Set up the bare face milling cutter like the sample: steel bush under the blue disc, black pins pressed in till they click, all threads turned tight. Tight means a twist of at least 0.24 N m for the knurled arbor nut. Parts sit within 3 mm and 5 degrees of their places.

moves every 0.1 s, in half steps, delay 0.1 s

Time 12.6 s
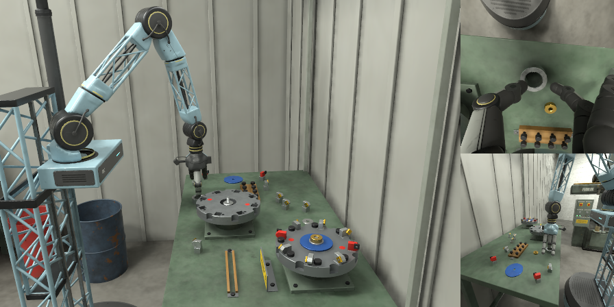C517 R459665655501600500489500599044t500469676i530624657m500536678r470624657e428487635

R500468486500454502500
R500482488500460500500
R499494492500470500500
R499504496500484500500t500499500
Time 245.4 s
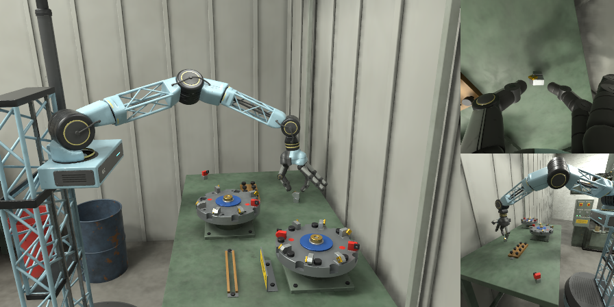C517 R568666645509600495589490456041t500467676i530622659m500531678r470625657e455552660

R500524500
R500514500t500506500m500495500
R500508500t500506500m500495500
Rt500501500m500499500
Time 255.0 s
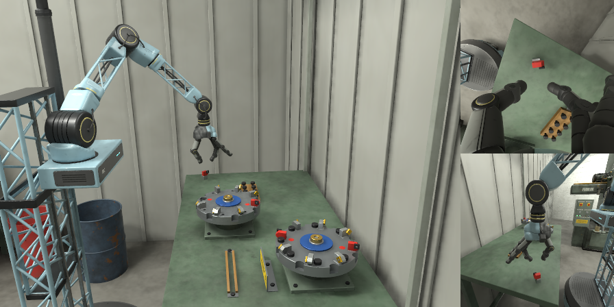C517 R464653717501600500588500548040t500467676i530624657m500531678r470622659e382504689

R490538529502480500500e513522512
R496528512
R500518502502498500500
hold
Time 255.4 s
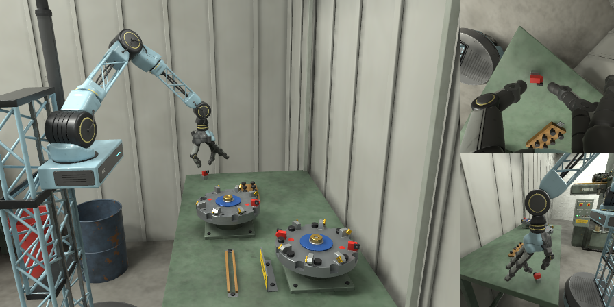C517 R462660723500600500580500560040t500467676i530624657m500531678r470622659e384509692

hold
hold
R499512496
R499526494
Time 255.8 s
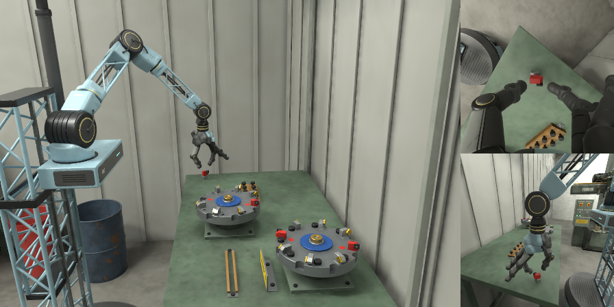C517 R462661723500600500580500560040t500467676i530624657m500531678r470622659e385509692

R501536494
R501536496t500501500m500499500r500503498
R500530498t500504500m500496500
R500524500
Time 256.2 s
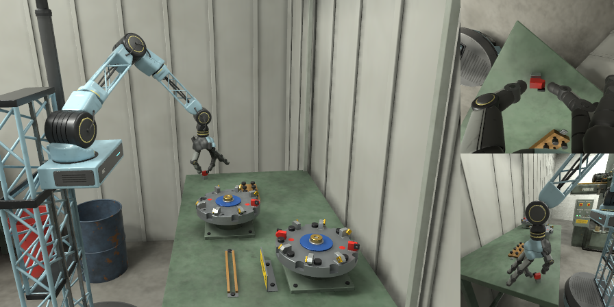C517 R462668722500600500580500559039t500467676i530624657m500530678r470623658e387513693

R500514500t500504500m500496500
R500506498t500504500m500496500
R500502498t500504500m500496500
Rt500499500m500500501
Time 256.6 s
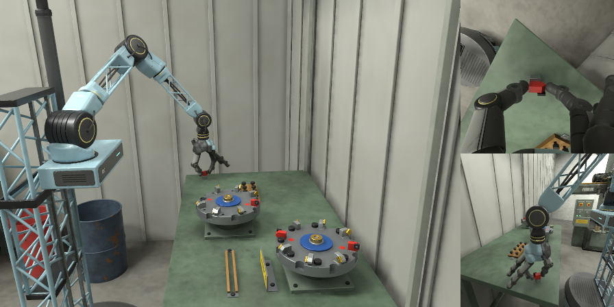C517 R462671722500600500580500560031t500472676i530624657m500526678r470624657e389515694

Rt500508498i500497503m500487496r500497503
Rt500516494i500493506m500474489r500493506
R500498500t500524491i500493506m500465484r500493506
R500490498i500492506m500467485r500492506e488498502
R500478498t500523491i500492506m500466484r500492506e486490498
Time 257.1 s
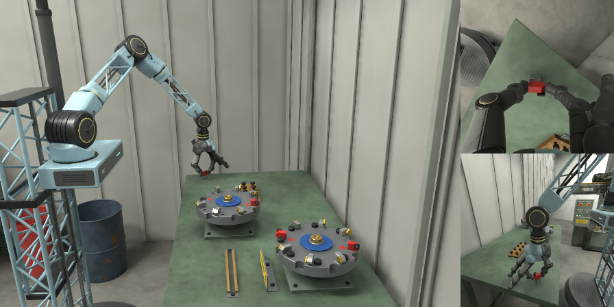C517 R462671722500600500580500560027t500473675i530619662m500524677r470619662e389515694

R499464494500498500500i500492506r500492506
R500450484500492500500i500492505r500492505
R500444468500484500500i500492505r500492505
R502442454500476500500i500492505r500492505
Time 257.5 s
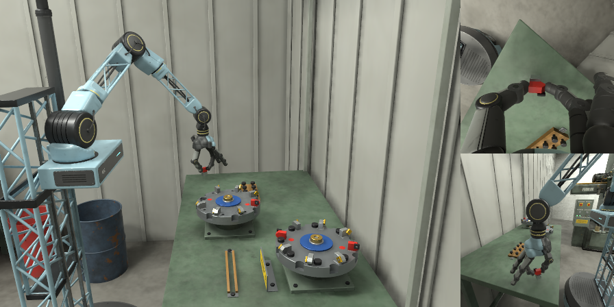C517 R462664721500600500579500562026t500474675i530610668m500524677r470610668e387510692

R504446442500470500500i500492505r500492505
R503450432498466500500i500493504r500493504e504444452
R502454428498464500500e506448452
R502458428498464500500e511450449
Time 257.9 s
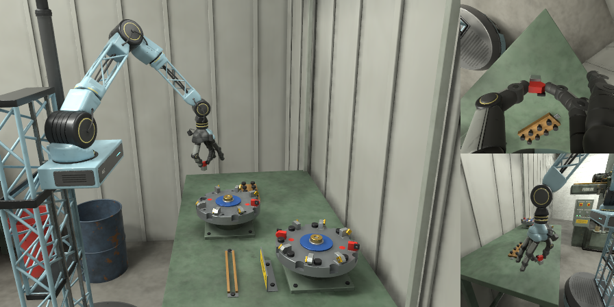C517 R463653709501600501564499577026t500474675i530601674m500524677r470601674e388497681

R504464428500464502500e515454446
R504468428500464502500i500498500r500498501
R504470426498464500500
R504470428498464500500i500498501
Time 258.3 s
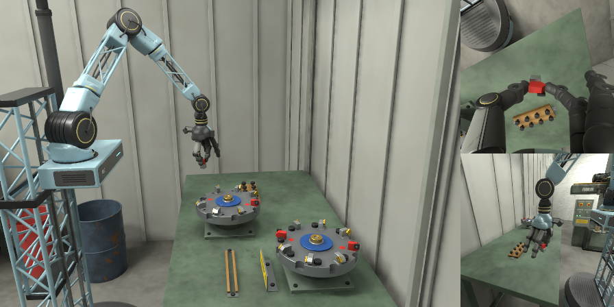C517 R463645693500600501540499592026t500474675i530598675m500524677r470598675e391487669

R502472428498464502500i500498501
R504474428498464500500
R504478428500464500500e511470449
R504478428500464502500
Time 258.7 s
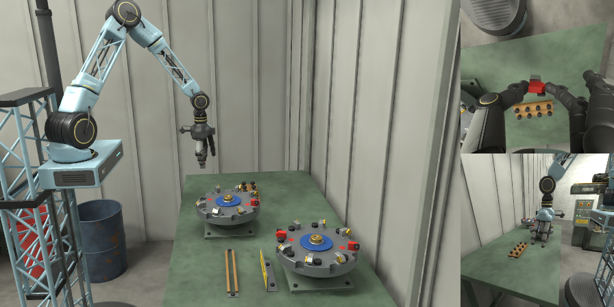C517 R464639678501600500513500599026t500474675i530595676m500524677r470597676e394478656

R504478428498464500500
R504480428498464500500
R502482428500464500500
R504484428500464500500
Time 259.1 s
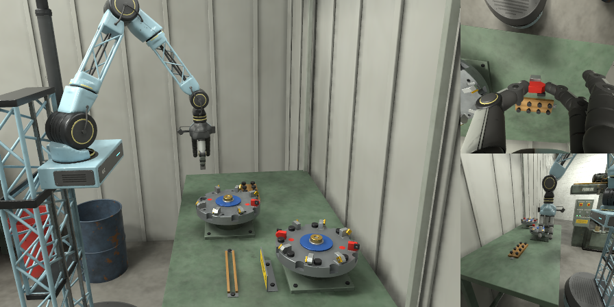C517 R465634662501600500485500599026t500474675i530595676m500524677r470597676e396472644

R504484428498464502500
R503484430498464500500e504484456
R503488430500464500500e504486456
R504488428500464500500
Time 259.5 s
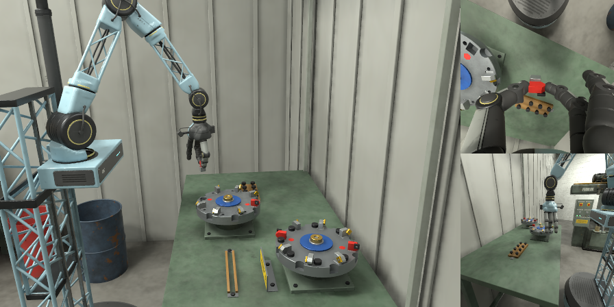C517 R466631647500600500458500591026t500474675i530595676m500524677r470597676e398467633

R504490426498464500500
R504492428498464500500
R501496430498464502500
R503496430500464500500
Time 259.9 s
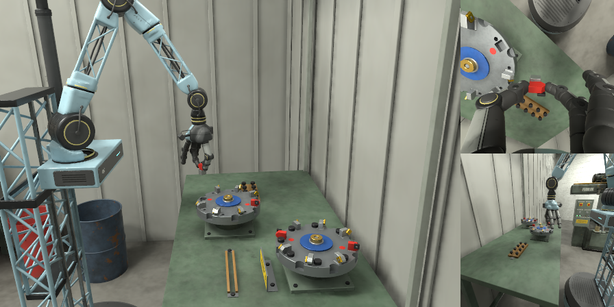C517 R467629631501600500435500576026t500474675i530595676m500524677r470597676e399465622

R504500428500464500500
R502504428500464500500
R503512432498466500500e516502470
R505516436498468500500e522506473
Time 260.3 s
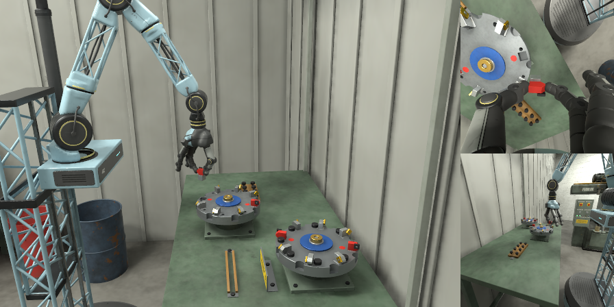C517 R467630614500600500415500552026t500474675i530595676m500524677r470597676e403464611

R503526448500472500500e530510470
R501532460500480500500e537512467
R501536476498490500500e536516471
R501534490498496500500e533516478
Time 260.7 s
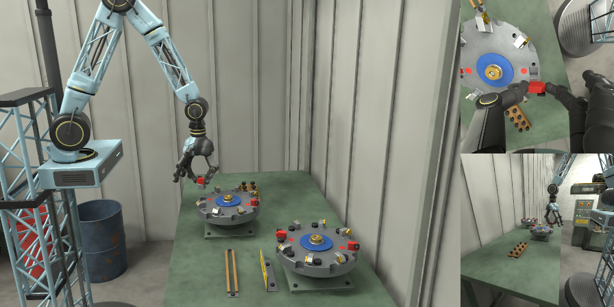C517 R468635604500600500407500537026t500474675i530595676m500524677r470597676e408465605

R498526498e524512487
R500512500e514506490
R498504500e507502495
Re502500498
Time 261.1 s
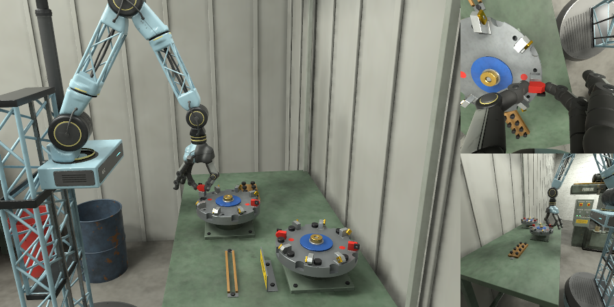C517 R468641603500600500406500535026t500474675i530595676m500524677r470597676e414468602

hold
hold
R500500500
R502502500502498500500
R504506501502496500500
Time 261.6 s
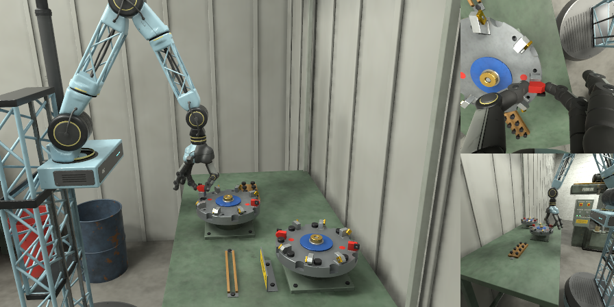C517 R468641603500600500406500535026t500474675i530595676m500524677r470597676e414468602

R504508499
R502510500e509506491
R500510500e510506489
R498510498e509506493
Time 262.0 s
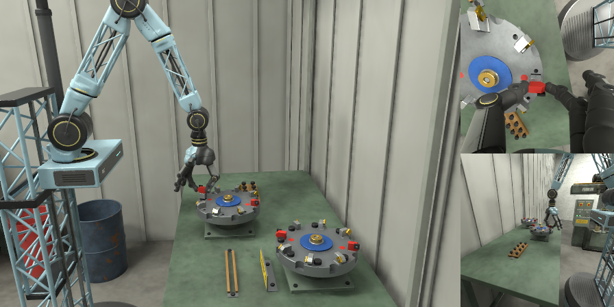C517 R469643603500600500406500533026t500474675i530595676m500524677r470597676e417469600

R498510500e511506495
R500510500e511506495
R500510498e510506497
R500510500e508506497
